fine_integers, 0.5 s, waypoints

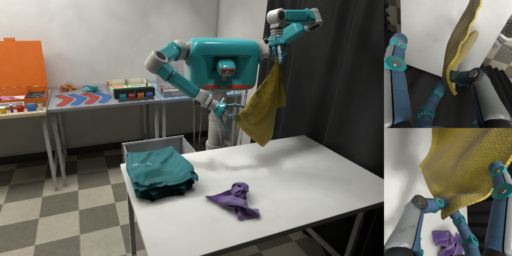R 432 -18 1091, 28 84 -47, 96 -23 15, 1, tips 0 -8 120, 75 0 122, 0 6 120, -82 0 119. L 407 186 1386, 16 13 -98, -27 -95 -17, 0, tips 0 6 119, 76 0 122, 0 -6 120, -83 0 119. Base. Camera 1773 -473 1615, -91 15 -39, 15 99 3
43156,-1819,109071,-17598,-15114,-11890,115,0,-811,11992,7525,0,12174,0,644,11951,-8232,0,11925,40745,18635,138621,-29561,4197,-2081,0,0,630,11946,7575,0,12212,0,-579,11952,-8314,0,11874,0,0,0

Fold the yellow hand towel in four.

42695,-2728,111257,-18589,-17723,-9865,0,0,840,10807,7617,0,12175,0,-1854,9957,-8516,0,11697,38622,23658,135288,-29065,7989,-1633,0,0,-927,10842,7566,0,12219,0,1755,10020,-8585,0,11695,-9,0,1
